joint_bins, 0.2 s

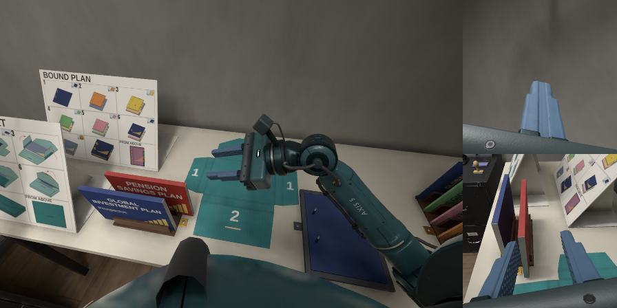R joints 14 30 -23 129 -115 60 -35, 406 -30 214, 37 85 -37, 93 -30 22, 46. L joints -8 70 23 110 86 17 132, 503 458 516, 80 -12 59, 23 -85 -48, 0. Torso joints 401. Base. Head -10 46. Camera 109 -14 551, 69 -12 -72, -17 -99 0

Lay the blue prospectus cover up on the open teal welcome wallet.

112 124 124 129 123 115 124 108 148 123 104 123 96 179 121 1 128 128 128 128 128 128
